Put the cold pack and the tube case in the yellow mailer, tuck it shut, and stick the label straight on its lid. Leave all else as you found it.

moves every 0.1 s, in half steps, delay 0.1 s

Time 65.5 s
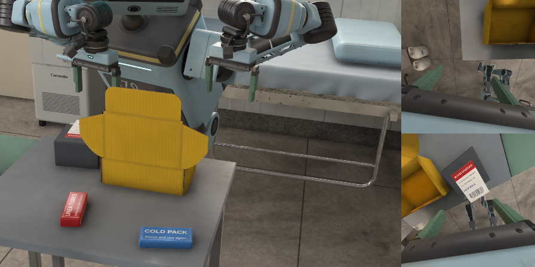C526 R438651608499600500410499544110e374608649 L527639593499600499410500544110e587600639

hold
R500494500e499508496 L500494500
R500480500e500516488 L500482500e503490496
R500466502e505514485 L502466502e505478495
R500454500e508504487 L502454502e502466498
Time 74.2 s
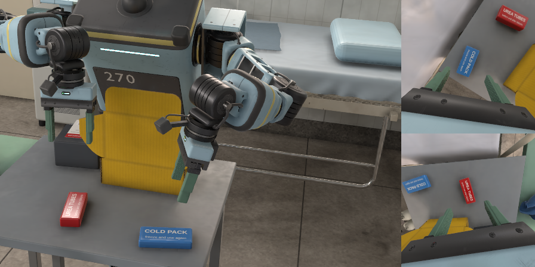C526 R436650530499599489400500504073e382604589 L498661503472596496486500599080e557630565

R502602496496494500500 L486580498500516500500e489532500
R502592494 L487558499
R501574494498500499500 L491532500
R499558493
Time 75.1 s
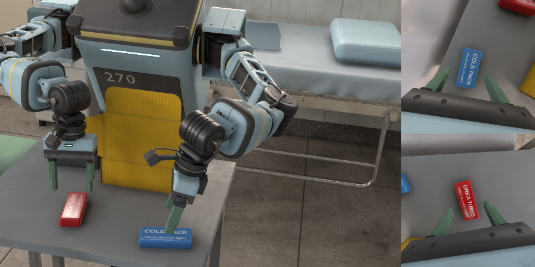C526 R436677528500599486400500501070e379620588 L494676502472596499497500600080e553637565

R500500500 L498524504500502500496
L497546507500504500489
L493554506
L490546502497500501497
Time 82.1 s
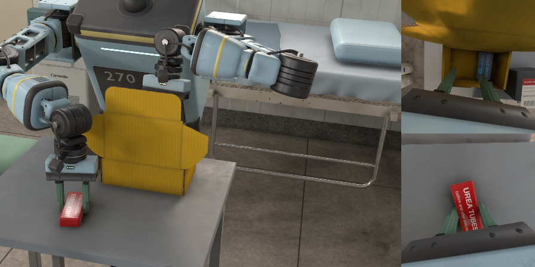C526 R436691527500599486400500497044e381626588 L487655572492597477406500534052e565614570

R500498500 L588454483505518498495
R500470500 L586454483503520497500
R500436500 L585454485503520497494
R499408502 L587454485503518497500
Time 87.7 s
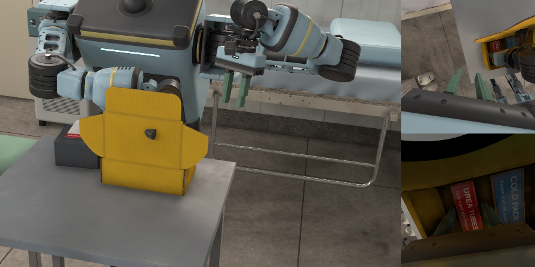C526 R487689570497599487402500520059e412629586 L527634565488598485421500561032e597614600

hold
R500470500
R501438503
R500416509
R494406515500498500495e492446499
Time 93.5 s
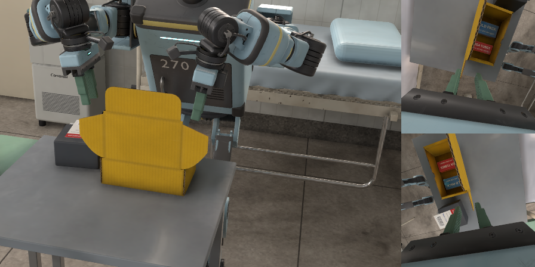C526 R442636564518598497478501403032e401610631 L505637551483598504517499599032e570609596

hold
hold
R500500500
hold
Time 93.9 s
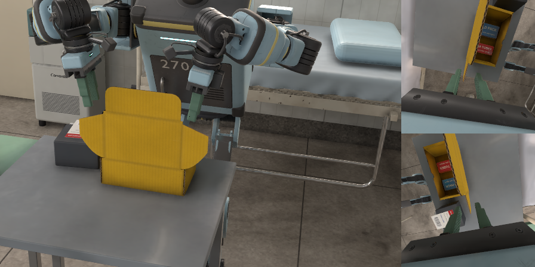C526 R443636562517598497480501402032e404610630 L504637550483598503519500598032e569608596

L499500497
hold
hold
hold
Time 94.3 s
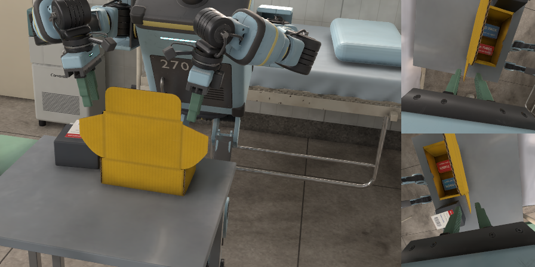C526 R442636562517598497480500402032e403610630 L504637550483598503519500598032e568608596

R504518500499500502497 L494516499501502498497
R507538499497502501487 L488536497
R507550499 L486546498
R505546498500500500495 L489544500500500500485
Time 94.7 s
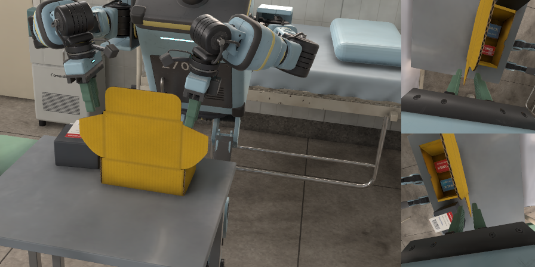C526 R444642562517599496479499402019e403612630 L503642550483599504519500598029e567610595

R507536499 L493536501
R506526501500500500486 L496526500499500502484
R502516501 L497514501
hold
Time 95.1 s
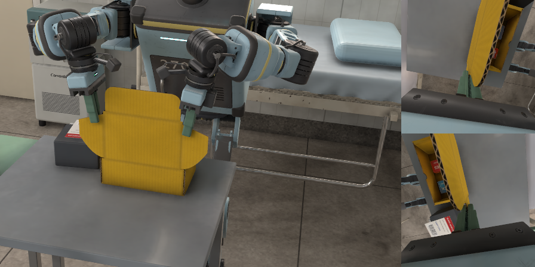C526 R445648562517599496479499402002e402617630 L501648550483598503520500598002e567615595

R499506497
R499506497500504500500 L500506500501498498500
R500506500500520500500 L499506502501482498500
R501506503500538500500 L500506504501462498500
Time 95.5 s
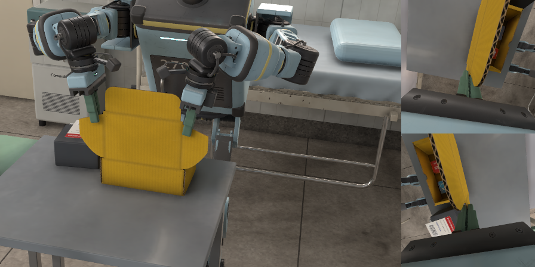C526 R445648562517599495476499403002e402617630 L501648550483598503517500599002e568615595

R504506506500554500500 L500506509501446498500
R506506507501564498500e483500510 L500506511501436498500e519498502
R506506507501570498500e485498509 L497506512501432498500e514494502
R508506508501570498500e492498503 L495506511501430498500e508496501
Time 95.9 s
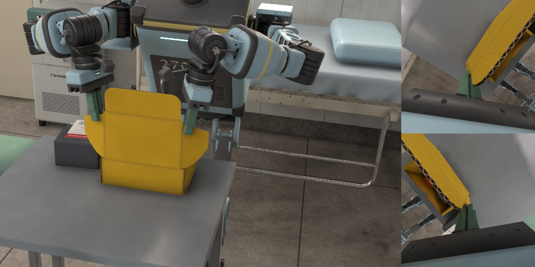C526 R446648564513598489440499420002e398617631 L501648552483598495476500597002e571615595

R508506506501570498500e497498503 L493506512501430498500e503496499
R509506504501570498500 L491506511501432498500e496496500
R512506503501570498500 L489506510501432498500e491494500
R512508503500568500500 L487506510500432500500
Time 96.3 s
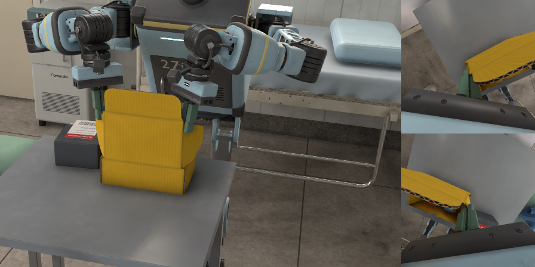C526 R448648566506598483408499461002e397616632 L500648554487598487431500573002e573614595

R513508506494568499500 L485508513495432502500
R516510509488566497500 L486510518489434504500
R515514515479558497500 L485514524481442509500
R516518523472548499500 L487518529473452512500
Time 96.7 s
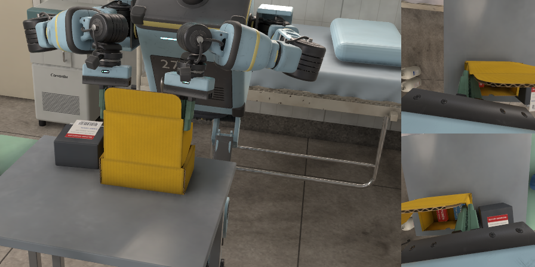C526 R450649568496597475401499510002e398616632 L499648557494597476405501530002e572613595

R515526531460530502500 L493526536460470515500e533508504
R514534537451512507500 L497534540450488513500
R513540539448502510500 L499542541447498511500
R514544537448500510500e477532516 L500546539449500512500
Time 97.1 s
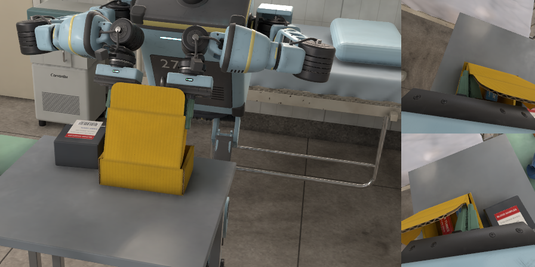C526 R452653575485582444404503529002e392619636 L499652565491582443401497511002e579614596

R514548532447498511500e490538509 L502550536449502510500
R514548528447498511500e502548501 L500554529449502510500
R512550523447498511500e511554496 L499554526449502510500
R512548518449498512500e521556492 L498554523449502510500
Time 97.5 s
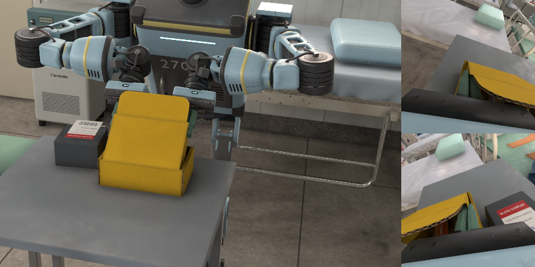C526 R453662582480550416404507527002e388628639 L501661572485549414401494513002e582622596

R511540514456498511500e523554493 L496548518457502509500
R509528509470498509500e523536493 L497534512471502507500
R508504501497498503500e507502494 L496510505498502499500
R505478493525498498500e492470499 L495484498528502491500
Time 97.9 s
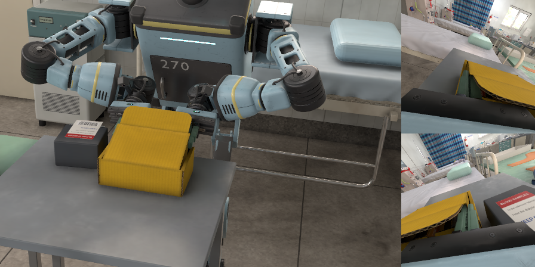C526 R454670585477522405403508525002e392639638 L501669575483521404402492516002e576633596

R505462485542496494500e486450502 L493472490545502487500
R504458482544498493500e487444501 L491468485549502489500
R505464483540498494500 L491472485542502490500
R506472485529498493528 L492478488532502492528
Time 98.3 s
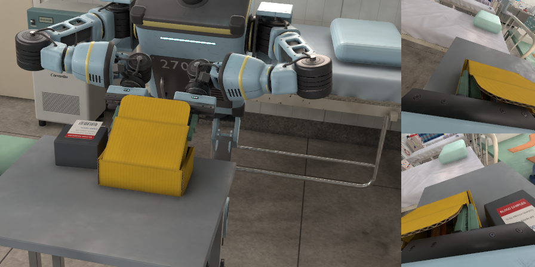C526 R453663583480551416404505526002e388630639 L501662572485551415401495514002e581624596

R506484492515498496500 L492488494517502497500
R506492496504498500500 L494498499
hold
L500500500501500498500
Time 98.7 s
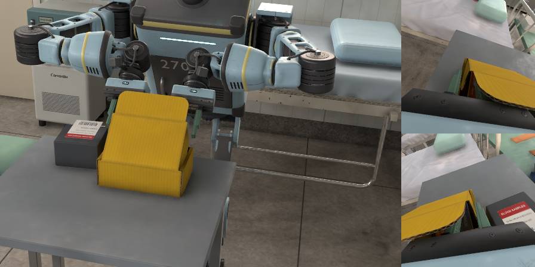C526 R454660581482560422403505526030e388626638 L500660571485560421401495515030e582621596

hold
R498498504 L501498503
R503492519500496504500 L505492518499504497500
R504484535501492507500 L510484533499508493503
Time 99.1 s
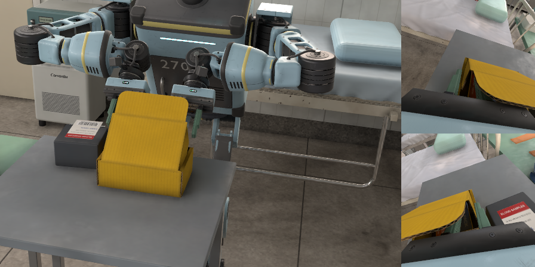C526 R454659582482560422403504525030e388626638 L500659572486561422401496515030e582621596

R506482542501492507500 L512482538499508493500e501478503
R504484535501494507500 L510484533499506493500
R503492519502496505500 L506492520
R502498505
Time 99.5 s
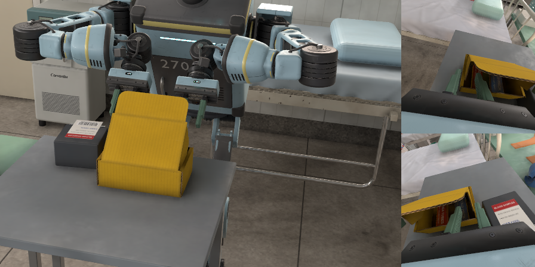C526 R455656590483560422402499520030e388623639 L502656580484560422402501521033e583617597

R500500500
hold
L500500500500502500500
hold
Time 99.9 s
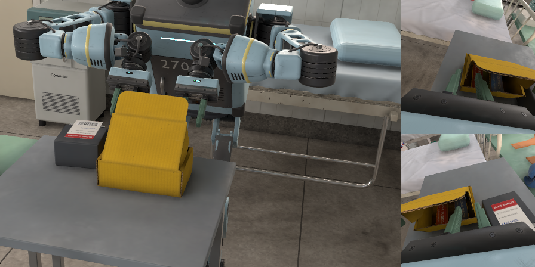C526 R456656590484560422402498519030e388623639 L502656580484561422402501521033e583617597

hold
hold
R469494501510500498508e466486527 L529494489512496499490
R434486501519498496518e437476559 L561488477528494497479
